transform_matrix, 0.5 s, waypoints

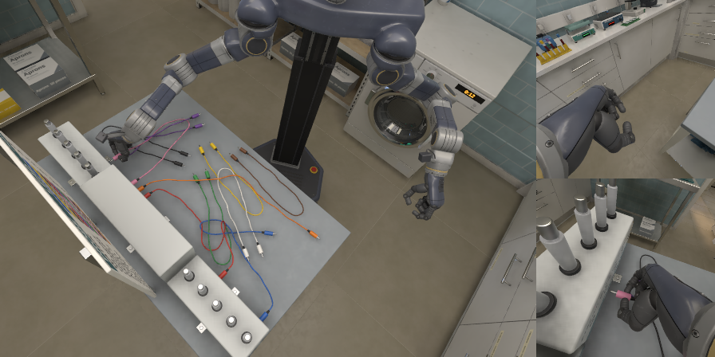R 468 -582 44, 38 -10 -92, -55 -83 -14, 2, tips 17 34 106, 18 57 108, 7 45 63, -10 43 56, -22 42 50. L 443 399 131, 24 -35 -91, -82 -57 0, 9, tips 17 -30 106, 18 -65 108, 7 -43 74, -10 -40 66, -21 -39 60. Base. Camera 920 -46 982, -48 -2 -88, -22 97 10
right matrix: 0.746 -0.547 0.380 0.468 -0.556 -0.825 -0.097 -0.582 0.366 -0.139 -0.920 0.044; gripper: 0.002; thumb: 0.017 0.034 0.106; index: 0.018 0.057 0.108; middle: 0.007 0.045 0.063; ring: -0.010 0.043 0.056; little: -0.022 0.042 0.050
left matrix: 0.521 -0.819 0.243 0.443 -0.741 -0.574 -0.347 0.399 0.424 0.001 -0.906 0.131; gripper: 0.009; thumb: 0.017 -0.030 0.106; index: 0.018 -0.065 0.108; middle: 0.007 -0.043 0.074; ring: -0.010 -0.040 0.066; little: -0.021 -0.039 0.060
base: 0.000 0.000 0.000

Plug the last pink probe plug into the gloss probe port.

right matrix: 0.735 -0.564 0.377 0.481 -0.571 -0.814 -0.106 -0.591 0.367 -0.138 -0.920 0.044; gripper: 0.000; thumb: 0.018 0.040 0.104; index: 0.019 0.051 0.105; ring: -0.010 0.044 0.055
left matrix: 0.521 -0.819 0.242 0.443 -0.741 -0.574 -0.348 0.399 0.424 0.002 -0.906 0.131; index: 0.017 -0.064 0.108
